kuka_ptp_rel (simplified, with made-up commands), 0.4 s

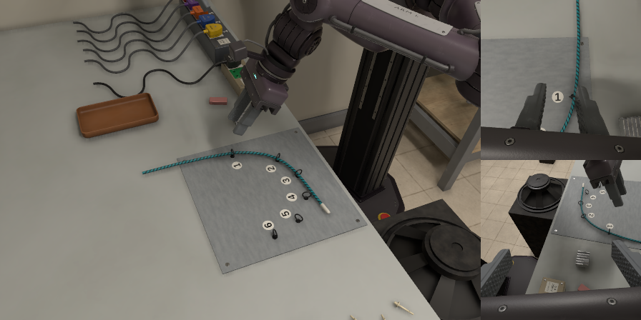R joints 99 72 -78 120 -58 49 -113, 392 -108 1064, -13 80 -58, 99 13 -3, 110. L joints 98 49 -88 120 -76 -15 -38, 507 123 930, 46 -16 -87, -31 -95 1, 32. Torso joints 629. Camera 853 658 1493, -38 -57 -73, -85 53 2

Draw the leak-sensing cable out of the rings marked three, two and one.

R: PTP_REL {A1 0.14, A2 -0.01, A3 0.15, A4 0.04, A5 -0.07, A6 0.10, A7 0.20}
L: PTP_REL {A1 -1.02, A2 -9.56, A3 -8.14, A4 -9.00, A5 6.18, A6 -0.97, A7 -1.86}
SET_torso({t1 -1.3})
